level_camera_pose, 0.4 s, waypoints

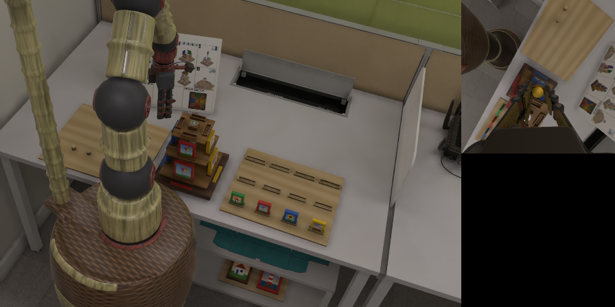R -110 1172 1273, -1 100 0, -29 -1 96, 28. Base. Camera 1454, 7 73 68, 100 -9 0
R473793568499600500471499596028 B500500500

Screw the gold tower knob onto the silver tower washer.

R492788566500600500456500590017
